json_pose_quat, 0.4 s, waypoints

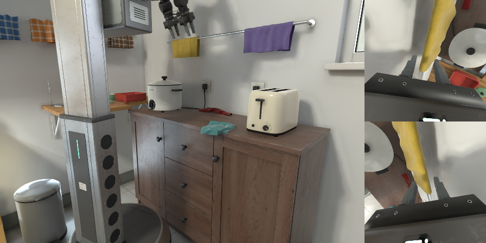R 715 -78 1337, 45 -13 -88, 85 -26 47, 43. L 760 71 1336, 44 -14 -88, -85 26 -47, 43. Base. Camera -710 -795 1080, 85 47 -23, 49 -87 -1
{"right": {"position": [0.715, -0.078, 1.337], "rotation": [0.193, 0.779, 0.578, 0.144], "gripper": 0.043}, "left": {"position": [0.760, 0.071, 1.336], "rotation": [0.141, -0.577, 0.781, -0.194], "gripper": 0.043}, "base": [0.000, 0.000, 0.000]}

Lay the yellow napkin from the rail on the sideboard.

{"right": {"position": [0.718, -0.078, 1.331], "rotation": [0.195, 0.782, 0.575, 0.143], "gripper": 0.040}, "left": {"position": [0.763, 0.072, 1.330], "rotation": [0.145, -0.577, 0.780, -0.193], "gripper": 0.040}}
